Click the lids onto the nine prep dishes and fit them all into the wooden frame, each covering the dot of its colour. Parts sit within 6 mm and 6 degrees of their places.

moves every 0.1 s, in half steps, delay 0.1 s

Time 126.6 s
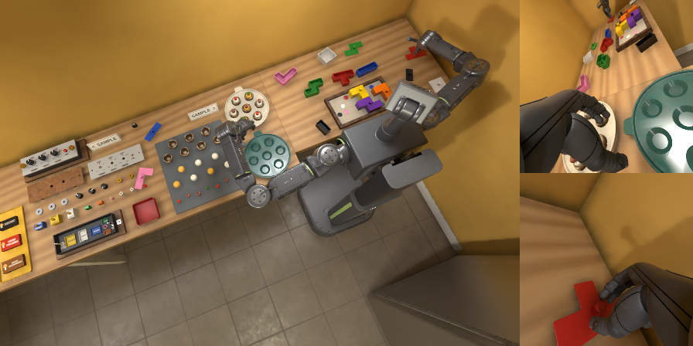C574 R696835513500600500561500579027t513520605i517560606m503560605r493527556l484528553e707767426 L469805382500600500437500422053t513493605i518427606m503427605r493472556l484472552e484771300

hold
hold
hold
Rt500507500i500495500m500494500
Rt500510500i500491500m500491501
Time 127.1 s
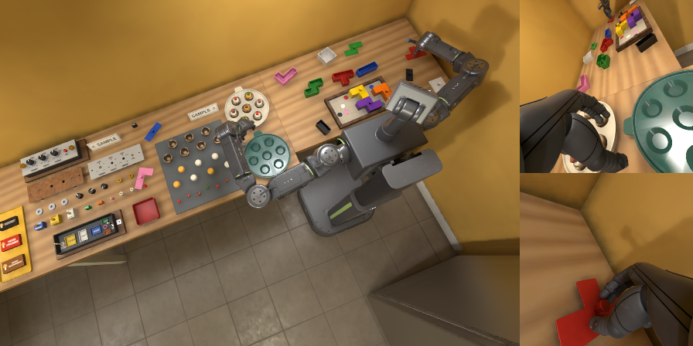C574 R696837513500600500561500580027t513520605i517560606m503560605r493527556l484528553e707767427 L469805382500600500437500422053t513493605i518427606m503427605r493472556l484472552e484771300

Ri500491500m500490501
Ri500493500m500493500
hold
Rt499503499i500495499
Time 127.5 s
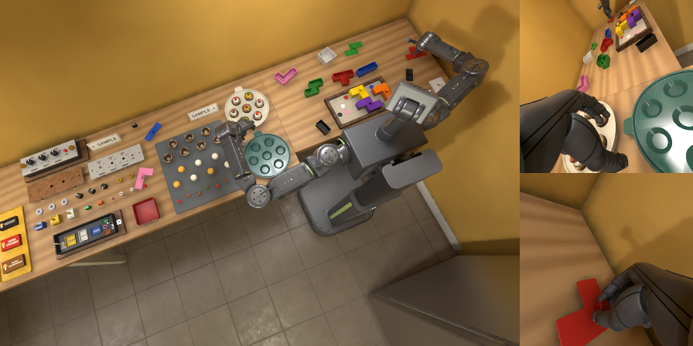C574 R696837513500600500561500580010t513528605i517551606m503551606r493527556l484528553e707767427 L469805382500600500437500422053t513493605i518427606m503427605r493472556l484472552e484771300

Rt499505499i500494498
Rt499506498i501494497
Rt500507498m500499499
Rt501509497m500498498
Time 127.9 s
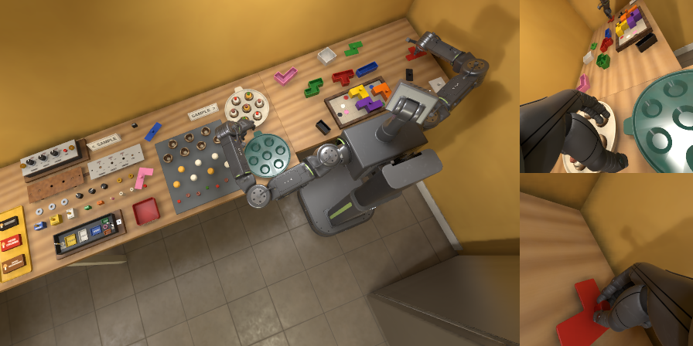C574 R696837513500600500561500579008t512528605i518549606m503550606r493527556l484528553e707767427 L469805382500600500437500422053t513493605i518427606m503427605r493472556l484472552e484771300

Rt503509497i499496498m500497498
hold
hold
R500480498
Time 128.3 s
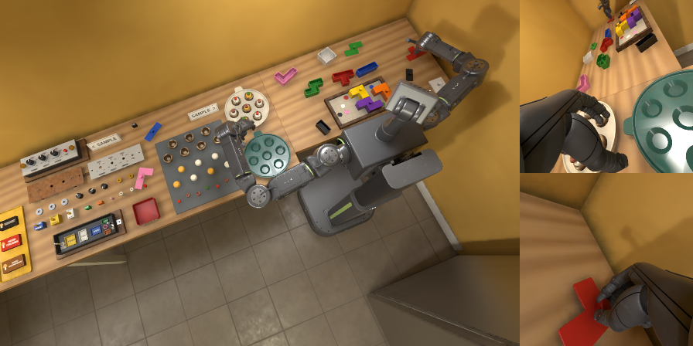C574 R696837513500600500561500580007t512530604i519550605m503550605r493527556l484528553e707767427 L469805382500600500437500422053t513493605i518427606m503427605r493472556l484472552e484771300

R499460498500498502500
R491430496500490502500
R482416491500476500500
R467428485500456498500
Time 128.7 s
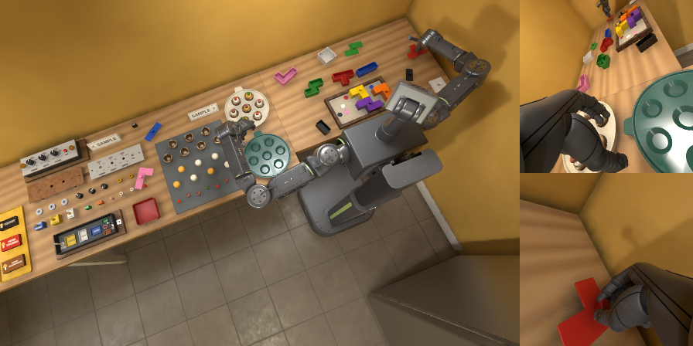C574 R695831513499600500559500580007t513530604i518550605m503549605r493527556l484528553e708766425 L469805382500600500437500422053t513493605i518427606m503427605r493472556l484472552e484771300

R451456480500440498500
R433480473502428500500
R419494468502420500500
R408498465502418500500
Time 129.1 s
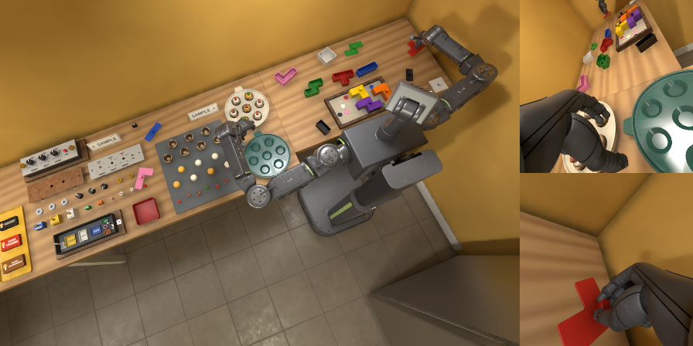C574 R688822510501600500532499595007t513530604i518550605m503549605r493527556l484528553e712766420 L469805382500600500437500422053t513493605i518427606m503427605r493472556l484472552e484771300

R401500461502416500500
R397500460500416500500
R397500460500416500500
R396500462501416502500
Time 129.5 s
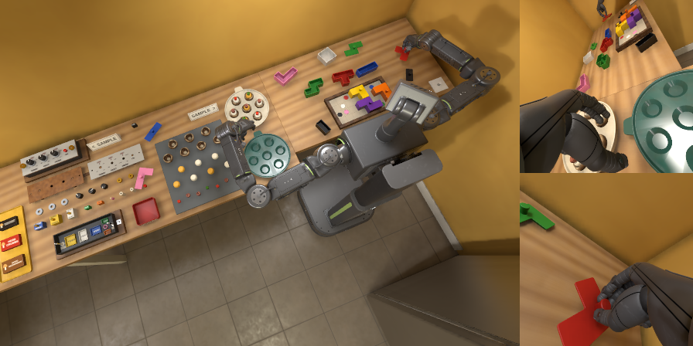C574 R671822504501600502483498599007t513530604i518550605m503549605r493527556l484528553e714767417 L469805382500600500437500422053t513493605i518427606m503427605r493472556l484472552e484771300

R398500462501416502500e486488521 Le498500500
R397500460501416502500e478486530
R397498460501416502500e472484538
R397500460500416502500
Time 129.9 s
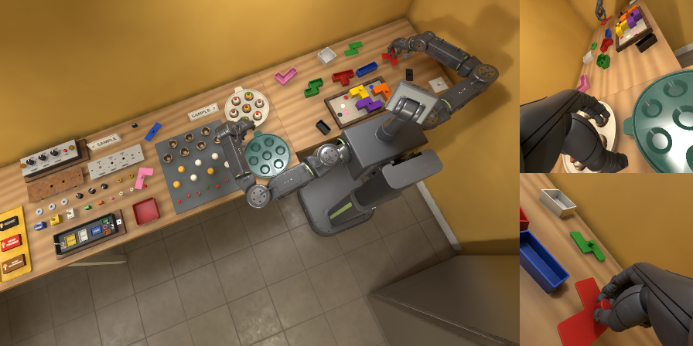C574 R653822498500600503438498579007t513530604i518550605m503549605r493527556l484528553e712766420 L469805382500600500437500422053t513493605i518427606m503427605r493472556l484472552e484771300

R397500460500416502500
R397500460501416502500
R397500460501416502500
R397500460501416502500
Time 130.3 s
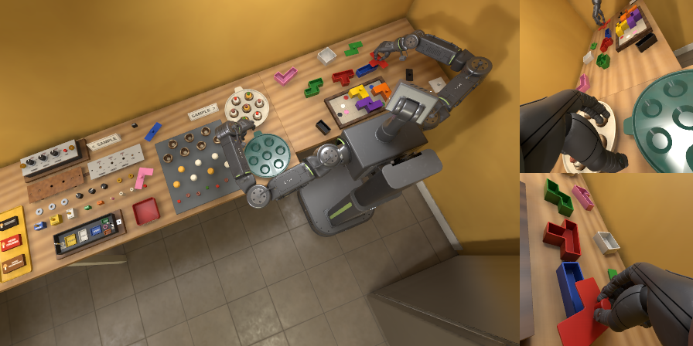C574 R636822491498600503408497539007t513530604i518550605m503549605r493527556l484528553e706764428 L469805382500600500437500422053t513493605i518427606m503427605r493472556l484472552e484772300

R397500460500416502500e424496566
R397500460500416502500
R398498462500416502500
R404500464500416502500
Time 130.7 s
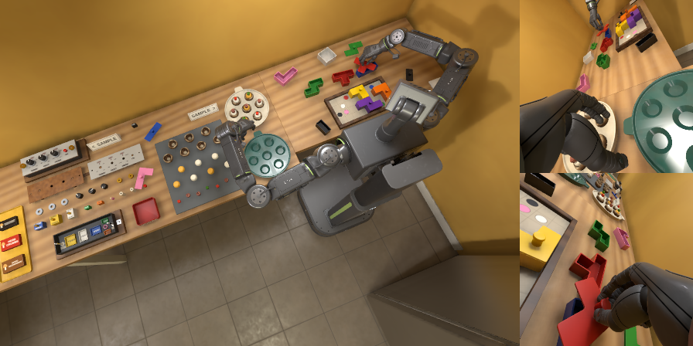C574 R618822485496600502401497490007t513530604i518550605m503549605r493527556l484528553e694764438 L469805382500600500437500422053t513493605i518427606m503427605r493472556l484472552e484772300

R412498466501416502500
R425500471501422502500e398508545
R440502477501432502500
R459510484500448502500
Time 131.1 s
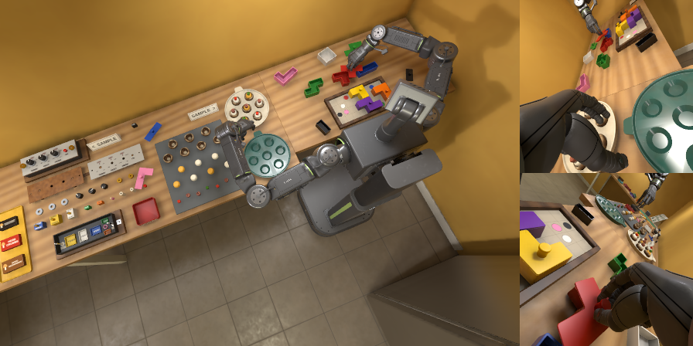C574 R602822479495600500418496444007t513530604i518550605m503549605r493527556l484528553e677766448 L469805382500600500437500422053t513493605i518427606m503427605r493472556l484472552e484772300

R474518487500464502500
hold
R497508495
hold
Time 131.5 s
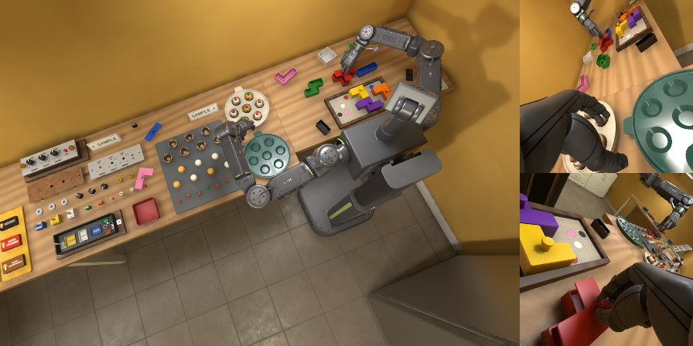C574 R595824477494600498435495425007t513530604i518550605m503549605r493527556l484528553e667768451 L469805382500600500437500422053t513493605i518427606m503427605r493472556l484472552e484772300

R502500499500500500500
hold
hold
R501510502501510496500
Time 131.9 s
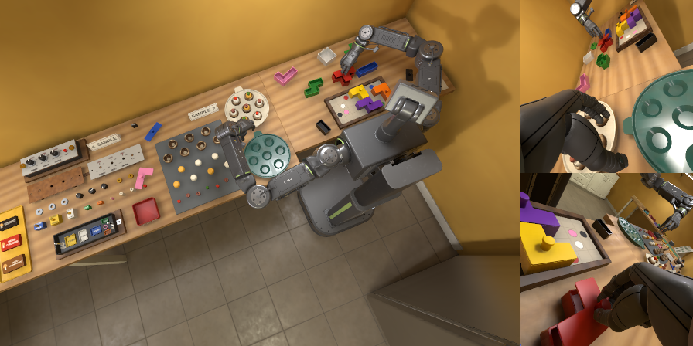C574 R595825476494600498435495424007t513530604i518550605m503549605r493527556l484528553e667768451 L469805382500600500437500422053t513493605i518427606m503427605r493472556l484472552e484772300

R502522507502516492500
R502532507501516494500
R501530502
R502520500
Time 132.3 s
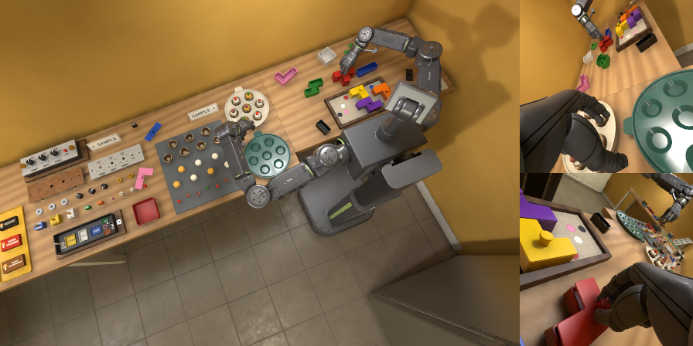C574 R595828477497600499430498429007t513530604i518550605m503549605r493527556l484528553e667769451 L469805382500600500437500422053t513493605i518427606m503427605r493472556l484472552e484772300

R502510499
hold
hold
R502508499t500499501i499498501m500500501
R502516499i498496500m500499501
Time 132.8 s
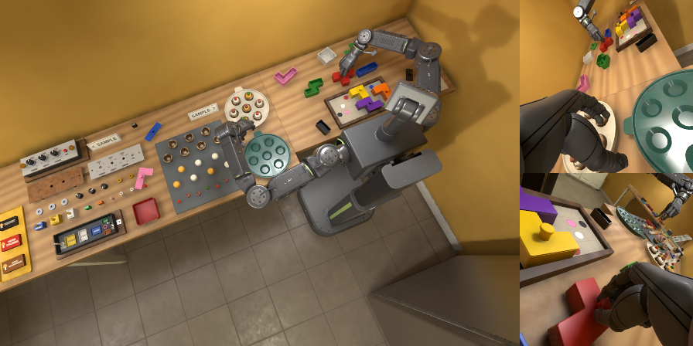C574 R595830478497600499429498430007t513530604i518550605m503549605r493527556l484528553e667770451 L469805382500600500437500422053t513493605i518427606m503427605r493472556l484472552e484772300

R502524499t499498501i498493499
R502530500i498493499m501498501e491510502
R501530502t500500501i499493498m501498500 Le500496498
R503530503t501501501i500493498
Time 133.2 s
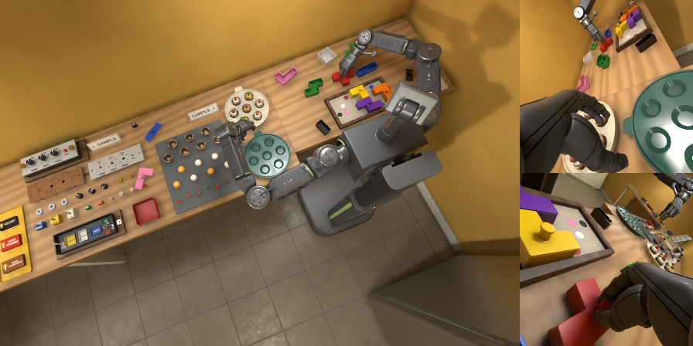C574 R595831477497600500429498430008t512529605i517549606m503549606r493527556l484528553e666770451 L469805381500600501437500422053t513493605i518427606m503427605r493472556l484472552e484772300

hold
R503528503t501502499i502500499m499501499
R503518503498500500500t501502498i502503499m499501497
R503504503t501502498i503504500m498501498
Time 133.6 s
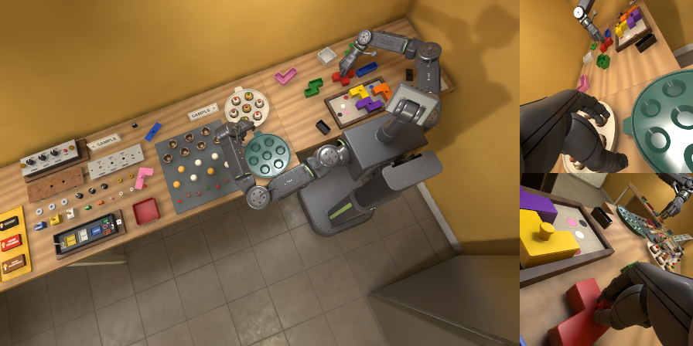C574 R595831477498600500429498430007t512529605i517549606m504549606r493527556l484528553e666769451 L469805381500600501437500422053t513493605i518427606m503427605r493472556l484472552e484771300

R504500501t501503498i501501499m499500497
R502500499t500502499i500498499m500499499
Rt499502500i498494499m501499501
hold
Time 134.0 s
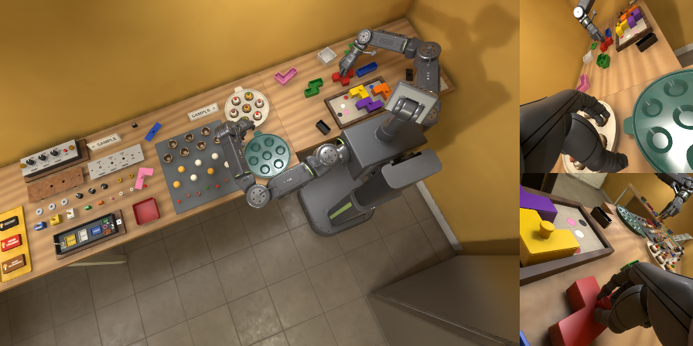C574 R595831478498600499429498430008t514530603i519552605m502550603r493527556l484528553e666769451 L469805382500600500437500422053t513493605i518427606m503427605r493472556l484472552e484771300

hold
Rt501494500i500507500m500507500
Rt501486499m500508499
Rt502485498i501508500m500508499
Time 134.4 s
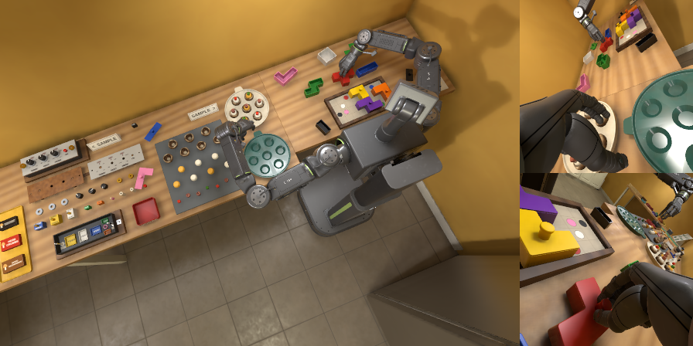C574 R595831477498600499429498430009t513529604i518551605m503550605r493527556l484528553e666769451 L469805382500600500437500422053t513493605i518427606m503427605r493472556l484472552e484771300

Rt502488498i501508499m500508499
Rt500492499i501508499m500505500
Rt499502501i501508498m500502500
Rt498505502i500501500m500500501
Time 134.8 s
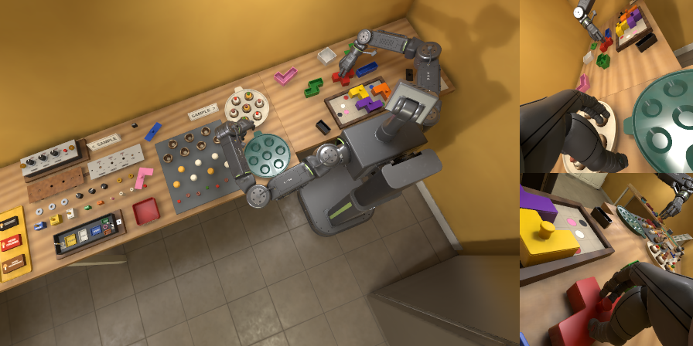C574 R595831478498600499429498430034t515514602i519561604m503561604r493527556l484528553e666769451 L469805382500600500437500422053t513493605i518427606m503427605r493472556l484472552e484771300

Rt499507502i499497501m500499501
Rt498507502
Rt498509501i499497501
Rt498511500
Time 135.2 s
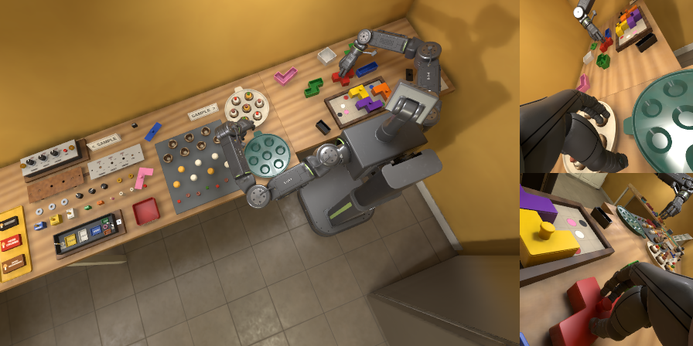C574 R595831478498600499429498430030t513518605i518561605m503560605r493527556l484528553e666769451 L469805382500600500437500422053t513493605i518427606m503427605r493472556l484472552e484771300

Rt498511499
Rt500507498
Rt501500497
Rt503493497
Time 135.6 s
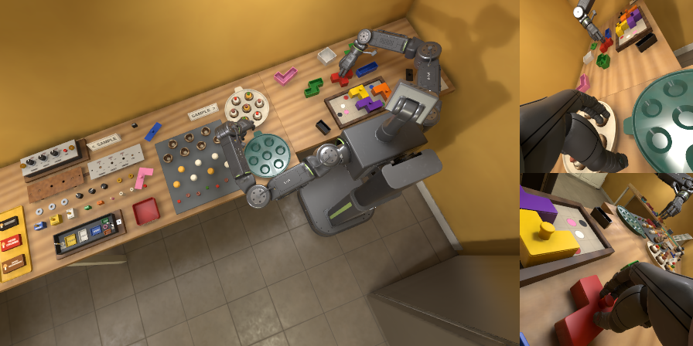C574 R595831478498600500429498430020t511527605i518560605m503560605r493527556l484528553e666769451 L469805382500600500437500422053t513493605i518427606m503427605r493472556l484472552e484771300

R495496495500508498500t504490497
R490492491501520496500t501491501
R488492491501540496500t499497502
R494494492500556498500t498500503
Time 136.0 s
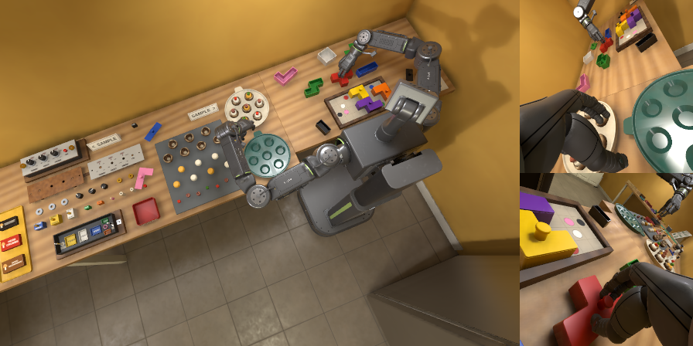C574 R594831477499600500426499433027t515520602i518560605m503560605r493527556l484528553e667769451 L469805382500600500437500422053t513493605i518427606m503427605r493472556l484472552e484771300

R499498496500572500500e549478485 Le500500500
R502498499500580500500
R502498499502584500500
R500498498502584500500
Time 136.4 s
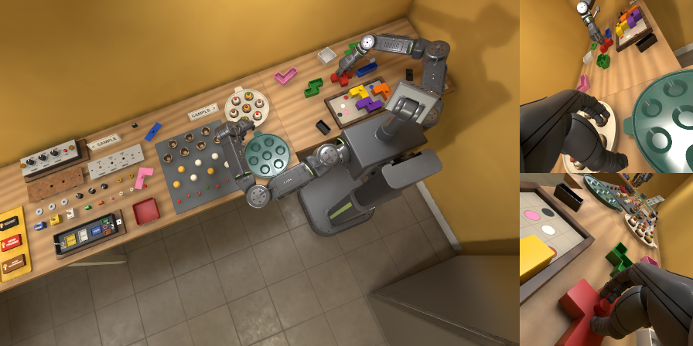C574 R593830476501600500406501466028t513520605i518560605m503560605r493527556l484528553e674765449 L469805382500600500437500422053t513493605i518427606m503427605r493472556l484472552e484771300

R500500498502584500500
R500498498500584502500e511458490
R500498498500584502500e510478492
R499498498500584502500
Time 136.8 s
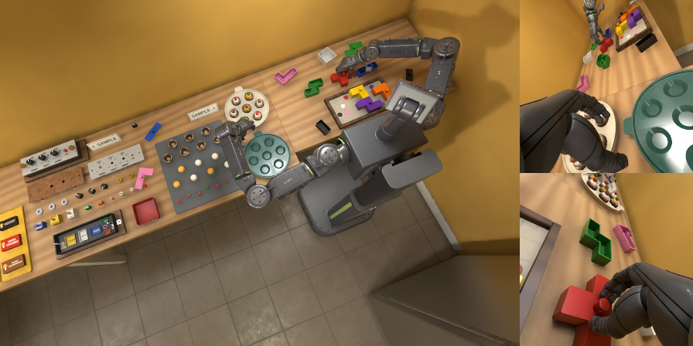C574 R593830477501600501401501515027t513520605i518560605m503560605r493527556l484528553e679757447 L469805382500600500437500422053t513493605i518427606m503427605r493472556l484472552e484771300

R500498500500582502500
R500498502501576502500
R500498502501560502500
R500496502502542500500
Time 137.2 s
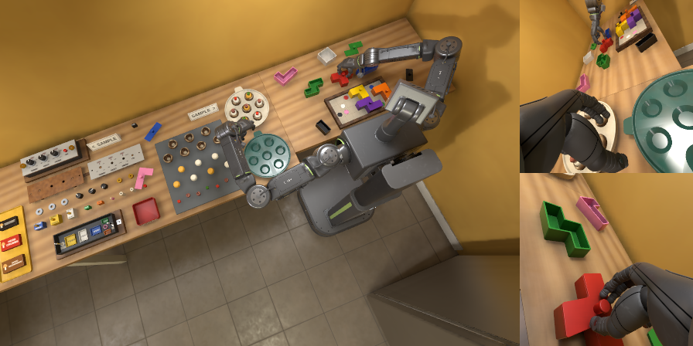C574 R593830476501600499419501559027t513520605i518560605m503560605r493527556l484528553e679757446 L469805382500600500437500422053t513493605i518427606m503427605r493472556l484472552e484772300

R502498500502524500500
hold
hold
hold
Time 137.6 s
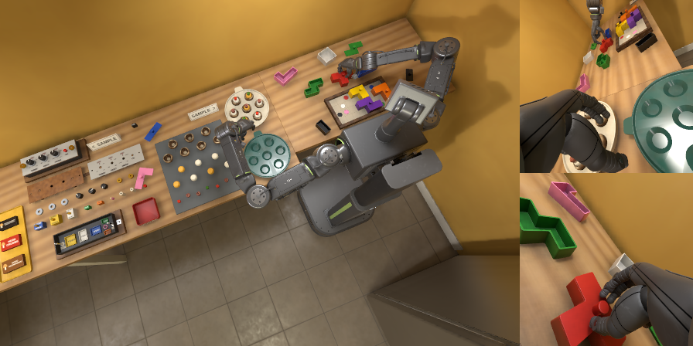C574 R593830477500600501432500574027t513520605i518560605m503560605r493527556l484528553e678759447 L469805382500600500437500422053t513493605i518427606m503427605r493472556l484472552e484772300

hold
hold
hold
R502500499
R504500499
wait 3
Rt500507500i500494500m500493501
Rt500510500i500492501m500491501
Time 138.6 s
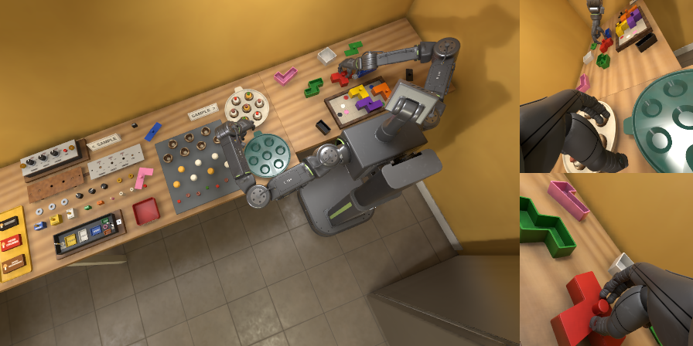C574 R593830477500600501432500574027t513520605i518560605m503560605r493527556l484528553e679759447 L469805382500600500437500422053t513493605i518427606m503427605r493472556l484472552e484772300

Ri500492500m500490500
Ri500493500
Rt500504499
Rt500505499i499494499
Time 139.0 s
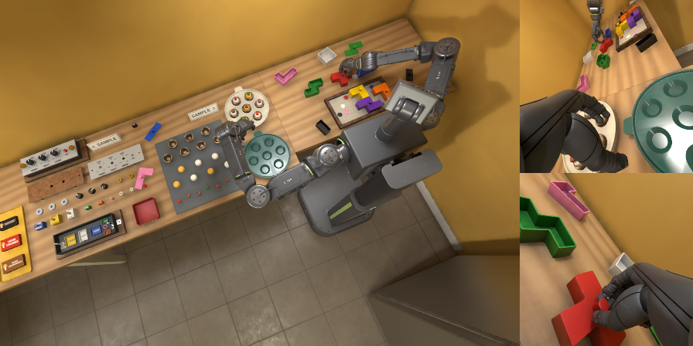C574 R593830477500600501432500574010t513528605i518552606m503550605r493527556l484528553e679759447 L469805382500600500437500422053t513493605i518427606m503427605r493472556l484472552e484772300

Rt500506498i499492497
Rt500507498
Rt500508497
Rt501509497
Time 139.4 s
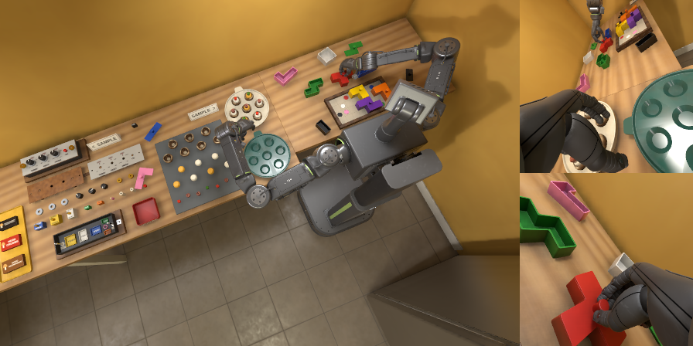C574 R593830477500600501432500574008t512528605i518550606m503549605r493527556l484528553e679759447 L469805382500600500437500422053t513493605i518427606m503427605r493472556l484472552e484772300

Rt502510497
hold
hold
R502482499
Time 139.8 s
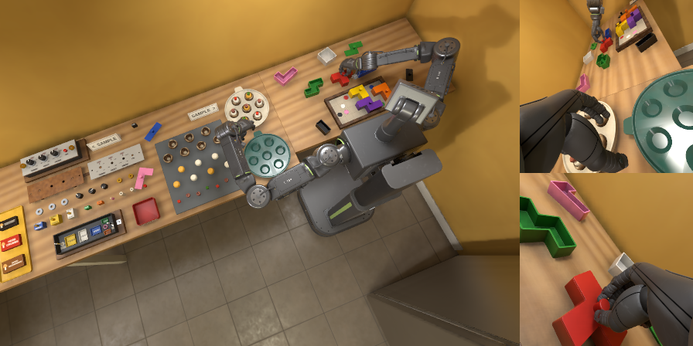C574 R593830477500600501432500574007t511530604i518551606m503549605r493527556l484528553e679759447 L469805382500600500437500422053t513493605i518427606m503427605r493472556l484472552e484772300

R503460497500498500500
R504426491500490500500
R505400481500480500500
R508392467500462502500
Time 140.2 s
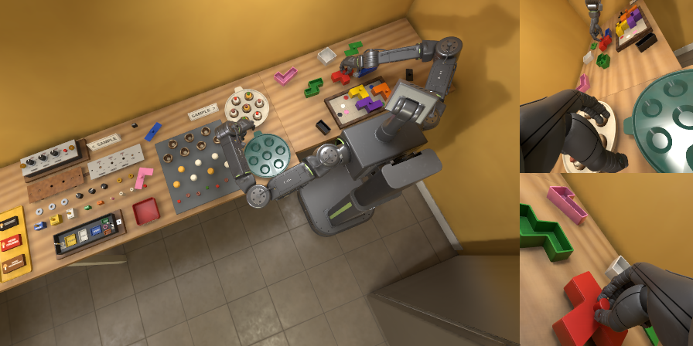C574 R593825476500600501431500573007t511530604i518551606m503549605r493527556l484528553e680756446 L469805382500600500437500422053t513493605i518427606m503427605r493472556l484472552e484772300

R511402455500446502500
R515432446501432502500
R516462442501424502500
R517486440501420502500e529512484
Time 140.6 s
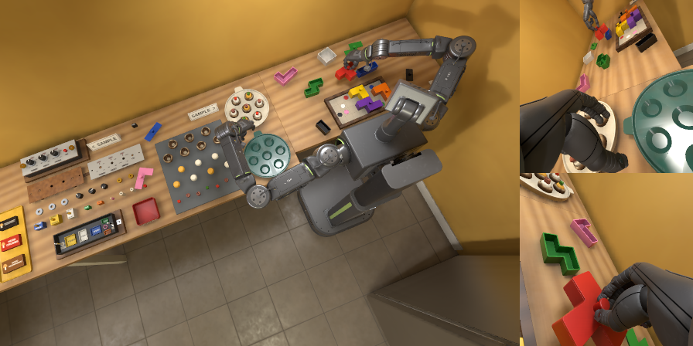C574 R595808470500600501414499551007t511530604i518551606m503549605r493527556l484528553e687751441 L469805382500600500437500422053t513493605i518427606m503427605r493472556l484472552e484772300

R517496438501418502500
R517500438501418502500
R516500436500420502500
R515500438500420502500
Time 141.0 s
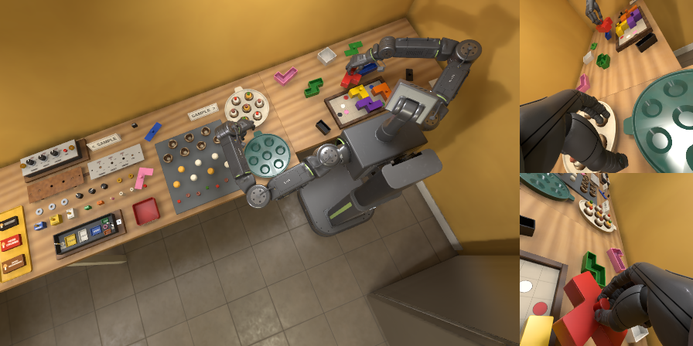C574 R597807460498600502400498506007t511530604i518551606m503549605r493527556l484528553e692754438 L469805382500600500437500422053t513493605i518427606m503427605r493472556l484472552e484771300

R515500438500420502500
R518500436499418504500e489516510
R518502436497420503500e480510514
R517508440498424501500
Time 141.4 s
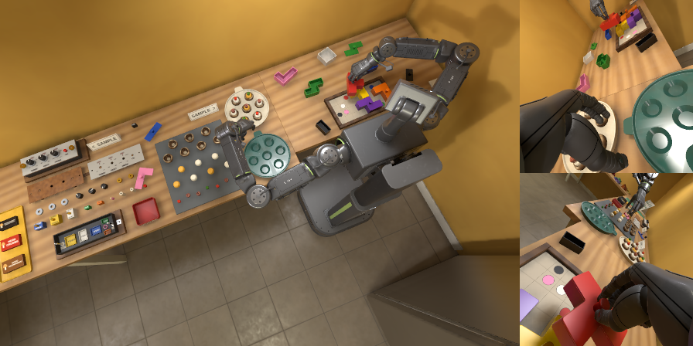C574 R600807449496600501408497460007t511530604i518551606m503549605r493527556l484528553e692758439 L469805382500600500437500422053t513493605i518427606m503427605r493472556l484472552e484771300

R513516450498434501500
R510524461498450501500
R507528473498466501500
R506520485500482500500
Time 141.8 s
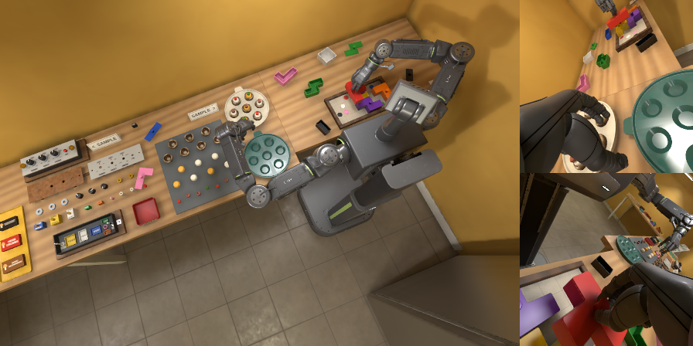C574 R602809440495600498432495427007t511530604i518551606m503549605r493527556l484528553e689759441 L469805382500600500437500422053t513493605i518427606m503427605r493472556l484472552e484772300

hold
hold
hold
R500510500498508500500
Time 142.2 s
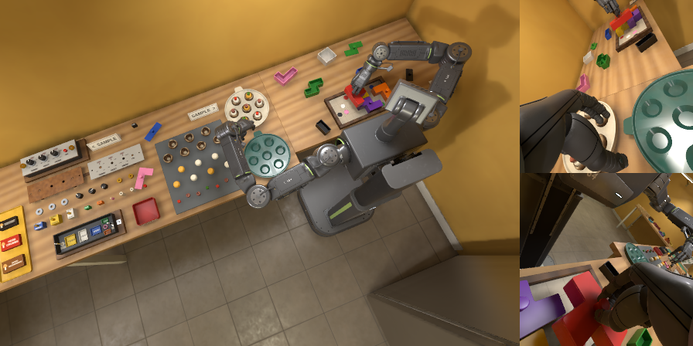C574 R602812438495600498438495422007t511530604i518551606m503549605r493527556l484528553e688761442 L469805382500600500437500422053t513493605i518427606m503427605r493472556l484472552e484772300

R500522502496516501500
R499532504496520501500
R501534504496516501500
R501536502498510500500
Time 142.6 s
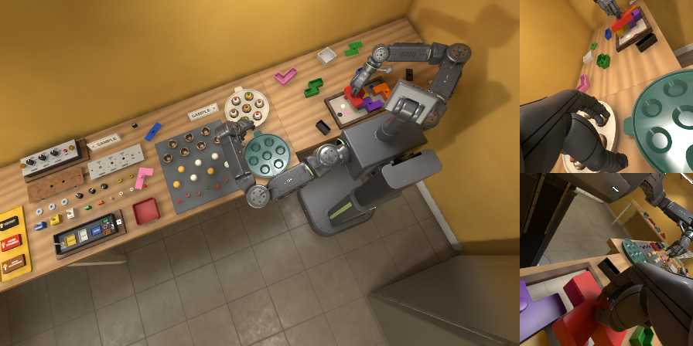C574 R602815439495600496433494426007t511530604i518551606m503549605r493527556l484528553e689762442 L469805382500600500437500422053t513493605i518427606m503427605r493472556l484472552e484772300

R502534500e495508503
R502524499
hold
hold
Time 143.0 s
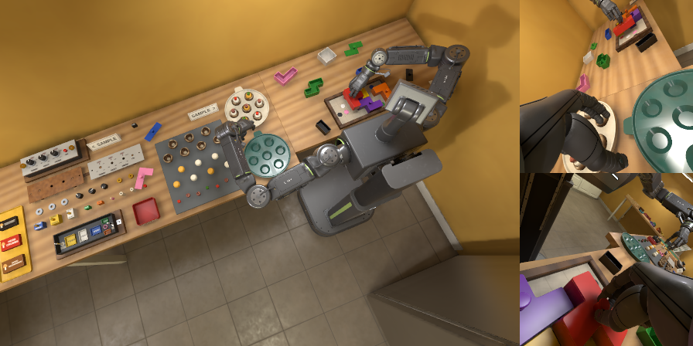C574 R602821439495600496429493430007t511530604i518551606m503549605r493527556l484528553e689764442 L469805382500600500437500422053t513493605i518427606m503427605r493472556l484472552e484772300

hold
R502508499500500502500
R503518497
R503528497500498502500
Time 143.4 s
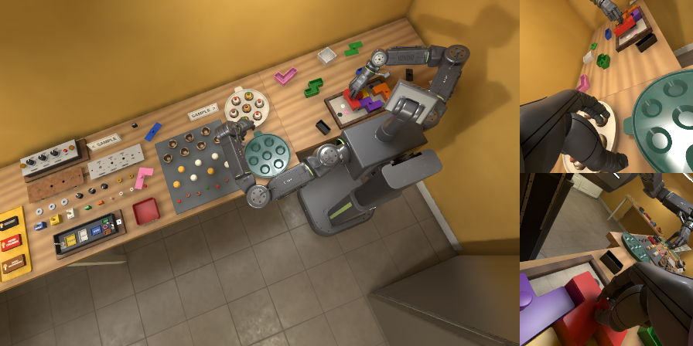C574 R602821439495600496429493429007t511530604i518551606m503549605r493527556l484528553e689764442 L469805382500600500437500422053t513493605i518427606m503427605r493472556l484472552e484772300

R502528499
R504524501500500502500
R503516503
R504508501
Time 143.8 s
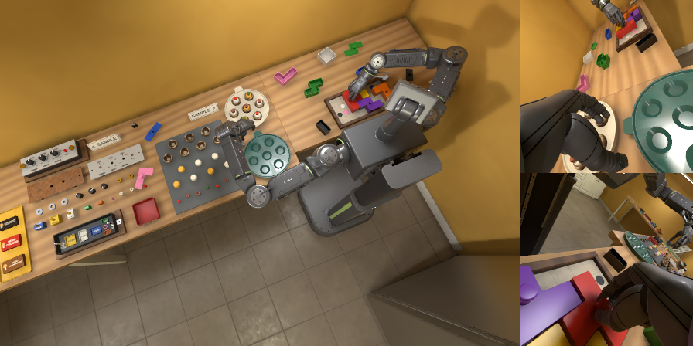C574 R602826439494600495430492429007t511530604i518551606m503549605r493527556l484528553e689767442 L469805382500600500437500422053t513493605i518427606m503427605r493472556l484472552e484772300

R502504500500502500500
hold
hold
R502500499
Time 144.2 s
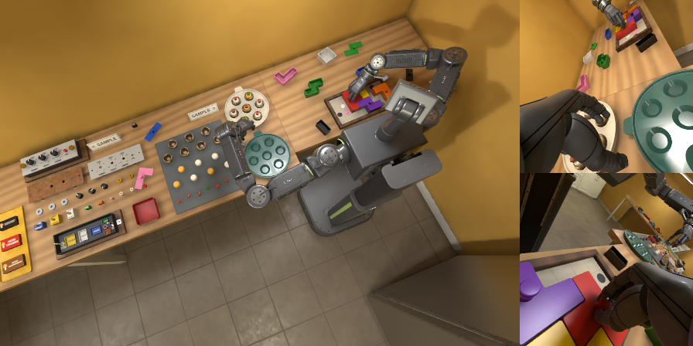C574 R602827439494600495429492430007t511531604i518551606m503549605r493527556l484528553e689767442 L469805382500600500437500422053t513493605i518427606m503427605r493472556l484472552e484772300

Rt502493500i500507500m500507500
Rt503484500i500508499m500510500
Rt505480499i499508499m500510500
Rt501487500i500507500
Rt499494500i500502501
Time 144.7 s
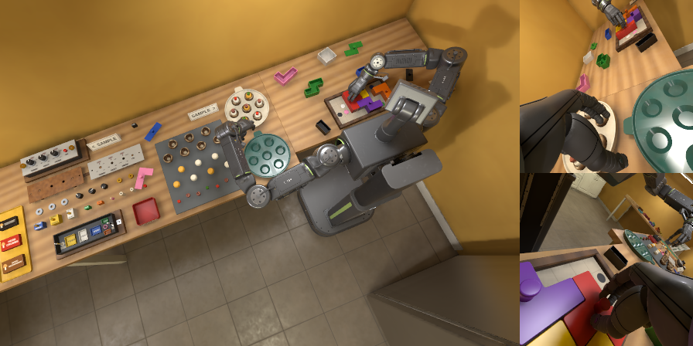C574 R602828439494600495429492430026t514519604i518558605m503558605r493527556l484528553e689767442 L469805382500600500437500422053t513493605i518427606m503427605r493472556l484472552e484772300

Rt497504501
Rt496511501i500498500
Rt495517500
Rt495520498
